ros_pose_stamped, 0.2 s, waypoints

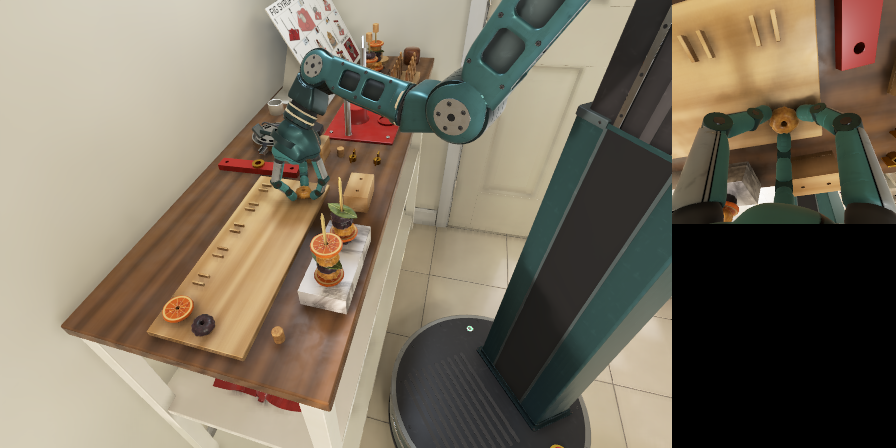R 362 -330 868, 0 0 -100, -98 -20 0, 34, tips 0 -26 152, 23 13 153, -21 12 153. Base. Camera 478 296 1356, -20 -70 -69, -94 34 -7
pose: {position: {x: 0.3618, y: -0.3298, z: 0.8682}, orientation: {x: -0.774, y: 0.633, z: -0.003, w: 0.000}}
gripper: {position: 0.0339}
thumb: {thumb_x: 0.0000, thumb_y: -0.0256, thumb_z: 0.1523}
index: {index_x: 0.0226, index_y: 0.0130, index_z: 0.1526}
middle: {middle_x: -0.0209, middle_y: 0.0121, middle_z: 0.1528}
base: {forward: 0.0000, left: 0.0000, turn_left: 0.000}

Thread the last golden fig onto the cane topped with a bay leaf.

pose: {position: {x: 0.3615, y: -0.3294, z: 0.8792}, orientation: {x: -0.774, y: 0.633, z: -0.003, w: 0.000}}
gripper: {position: 0.0188}
thumb: {thumb_x: 0.0000, thumb_y: -0.0249, thumb_z: 0.1522}
index: {index_x: 0.0202, index_y: 0.0120, index_z: 0.1524}
middle: {middle_x: -0.0186, middle_y: 0.0110, middle_z: 0.1526}
base: {forward: -0.0002, left: 0.0000, turn_left: 0.000}
